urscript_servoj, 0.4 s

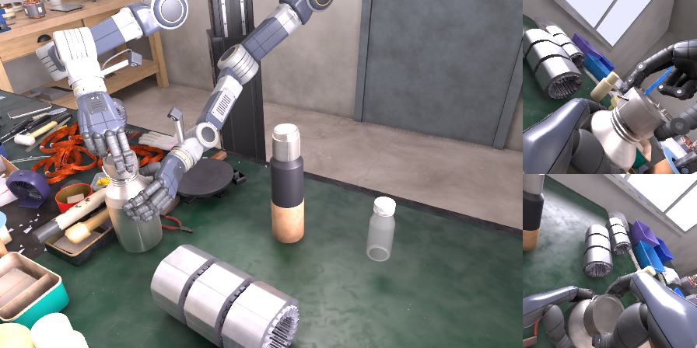R joints 73 75 -73 93 74 -70 2, 527 -359 215, 1 1 -100, 97 23 1, 57, tips 16 9 125, 25 81 125, 7 82 125, -10 41 57, -22 41 52. L joints 107 -56 -103 37 85 -13 -62, 527 -367 132, 17 -97 -19, -98 -18 0, 95, tips 15 8 123, 21 -103 125, 4 -101 125, -12 -102 122, -28 -105 101. Torso joints 555. Camera 1317 -234 646, -82 17 -55, 24 97 -5
servoj([1.2729, 1.3019, -1.2704, 1.6145, 1.2880, -1.2163, 0.0296]) # right
rq_move(103) # right
set_thumb([0.016, 0.009, 0.125]) # right
set_index([0.025, 0.081, 0.125]) # right
set_middle([0.007, 0.082, 0.125]) # right
set_ring([-0.010, 0.041, 0.057]) # right
set_little([-0.022, 0.041, 0.052]) # right
servoj([1.8599, -0.9858, -1.8045, 0.6529, 1.4749, -0.2195, -1.0781]) # left
rq_move(3) # left
set_thumb([0.015, 0.008, 0.123]) # left
set_index([0.021, -0.103, 0.125]) # left
set_middle([0.004, -0.101, 0.125]) # left
set_ring([-0.012, -0.102, 0.122]) # left
set_little([-0.028, -0.105, 0.101]) # left
set_torso([0.555])

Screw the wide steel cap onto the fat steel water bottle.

servoj([1.2506, 1.3190, -1.3158, 1.7183, 1.0287, -1.2796, 0.5333]) # right
rq_move(142) # right
set_thumb([0.020, 0.044, 0.118]) # right
set_index([0.022, 0.064, 0.122]) # right
set_middle([0.006, 0.064, 0.120]) # right
set_ring([-0.010, 0.044, 0.055]) # right
set_little([-0.022, 0.042, 0.051]) # right
servoj([1.8587, -0.9851, -1.7967, 0.6526, 1.4890, -0.2239, -1.0979]) # left
rq_move(44) # left
set_thumb([0.011, -0.020, 0.125]) # left
set_index([0.021, -0.089, 0.128]) # left
set_middle([0.004, -0.090, 0.126]) # left
set_ring([-0.011, -0.094, 0.123]) # left
